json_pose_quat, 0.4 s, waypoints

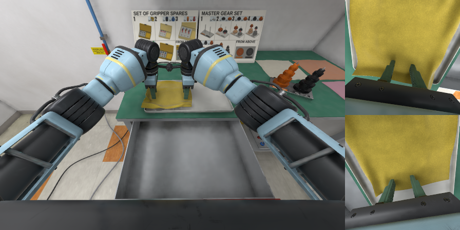R 666 -68 844, 0 0 -100, 100 0 0, 41. L 668 94 844, 1 0 -100, -100 0 -1, 40. Base. Head 0 52. Camera 210 0 1241, 62 0 -78, 0 -100 0
{"right": {"position": [0.666, -0.068, 0.844], "rotation": [0.001, 0.708, 0.706, 0.001], "gripper": 0.041}, "left": {"position": [0.668, 0.094, 0.844], "rotation": [0.003, -0.706, 0.708, -0.001], "gripper": 0.040}, "base": [0.000, 0.000, 0.000], "head": [-0.001, 0.899]}

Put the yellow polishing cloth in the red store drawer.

{"right": {"position": [0.666, -0.068, 0.836]}, "left": {"position": [0.668, 0.094, 0.837]}, "head": [0.001, 0.899]}
